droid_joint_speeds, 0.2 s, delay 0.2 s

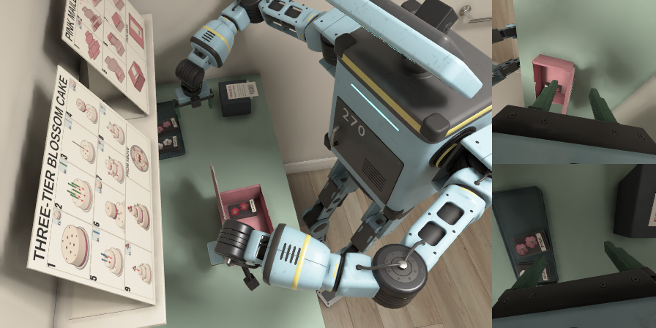R joints 79 79 -94 99 75 -75 -58, 360 -533 95, -3 -16 -99, -99 15 1, 110. L joints 98 20 -94 69 105 -80 -57, 531 69 233, -7 -24 -97, 96 -27 -1, 60. Torso joints 519. Base. Camera 687 413 1184, -28 -49 -83, -87 50 0

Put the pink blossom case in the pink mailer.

[-0.08, -0.46, -0.02, -0.84, 0.18, 0.20, -0.45, 0.00, 0.02, 0.02, 0.00, 0.05, 0.00, 0.00, 0.02, 0.45, -0.002, 0.000, 0.000, 0.00]
